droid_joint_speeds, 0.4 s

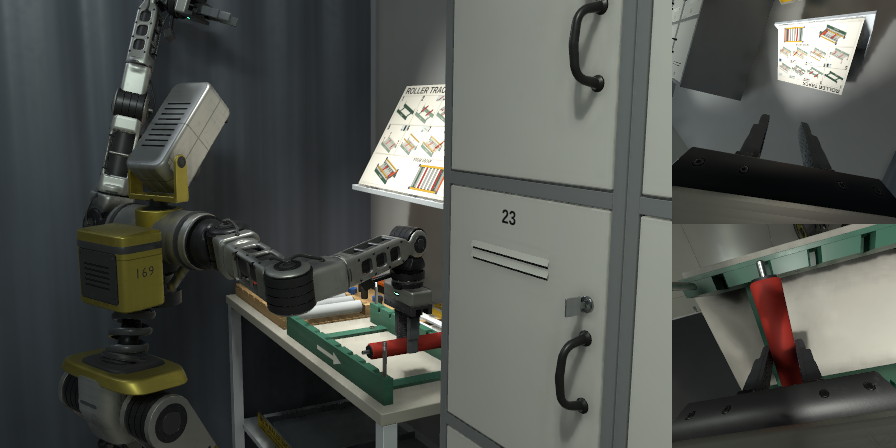R joints 101 117 -92 110 -92 99 -162, 214 -552 72, 0 0 -100, 43 90 0, 31. L joints 168 -6 130 18 111 102 163, 312 43 757, 40 -87 -28, 88 45 -13, 41. Torso joints 356. Camera -980 -1346 551, 76 62 -16, 63 -78 -1

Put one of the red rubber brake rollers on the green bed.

[-0.04, 0.02, -0.10, 0.02, -0.03, -0.13, 0.01, 1.00, 0.00, 0.00, 0.00, 0.00, 0.00, 0.00, 0.00, 0.63, 0.000]
